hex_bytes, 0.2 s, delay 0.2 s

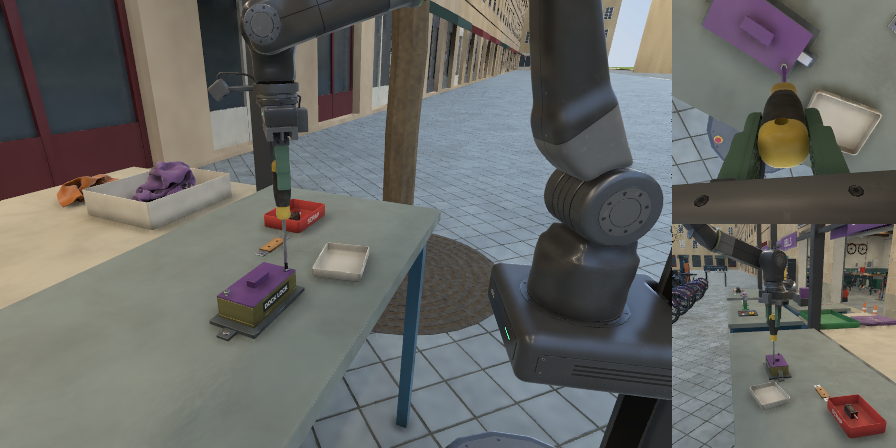R -89 180 636, 2 100 0, -22 0 98, 31. Base. Camera 404, 0 38 93, 100 0 0

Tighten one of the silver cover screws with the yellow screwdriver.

80180C7B67F77FF64FFFF800800800
